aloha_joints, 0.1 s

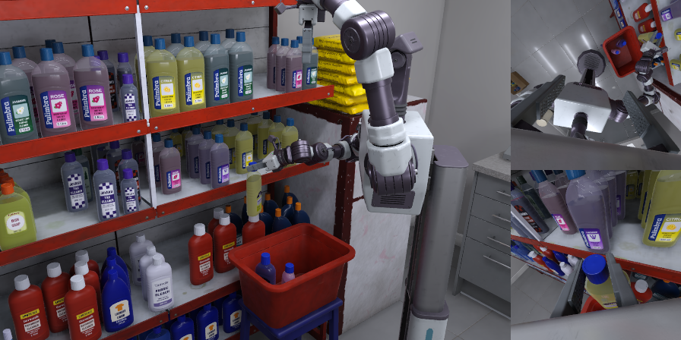R joints 7 59 -25 137 10 -73 58, 531 -348 1199, 89 -21 -41, -23 -97 0, 34. L joints 168 3 -126 63 28 115 -101, 311 -8 1690, 0 0 -100, 0 -100 0, 104. Torso joints 928. Camera 255 1395 1915, 13 -92 -38, -99 -14 0
[2.939, 0.059, -2.192, 1.103, 0.482, 2.010, -1.762, 1.00, 0.119, 1.035, -0.434, 2.387, 0.179, -1.274, 1.010, 0.33, 0.928]

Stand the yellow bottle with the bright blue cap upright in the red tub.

[2.939, 0.058, -2.192, 1.100, 0.482, 2.011, -1.763, 1.00, 0.055, 0.991, -0.412, 2.377, 0.298, -1.214, 0.849, 0.00, 0.927]
